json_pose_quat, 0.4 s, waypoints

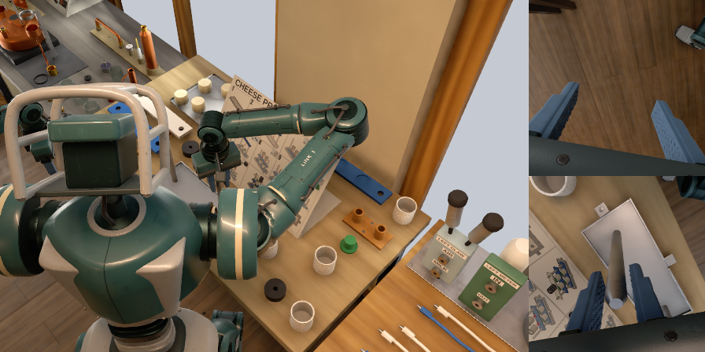R 314 -140 206, -1 0 -100, -44 90 0, 27. L 422 338 153, -1 0 -100, -95 -31 1, 76. Base. Camera -454 -267 1213, 62 1 -78, 2 -100 0
{"right": {"position": [0.314, -0.140, 0.206], "rotation": [0.005, 0.224, -0.975, 0.001], "gripper": 0.027}, "left": {"position": [0.422, 0.338, 0.153], "rotation": [0.002, 0.808, -0.589, -0.003], "gripper": 0.076}, "base": [0.000, 0.000, 0.000]}

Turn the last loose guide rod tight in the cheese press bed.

{"right": {"rotation": [0.004, 0.355, -0.935, 0.002]}, "left": {"rotation": [0.002, 0.809, -0.588, -0.003]}}
